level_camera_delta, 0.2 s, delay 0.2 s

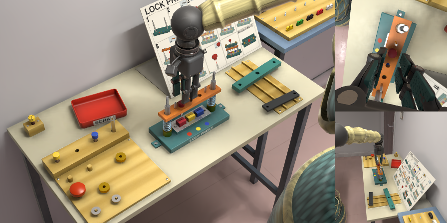R 50 963 1034, -1 100 0, -62 0 79, 28. Base. Camera 1117, 0 71 70, 100 0 0

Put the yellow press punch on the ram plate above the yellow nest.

R446446478500500500506 B500500500
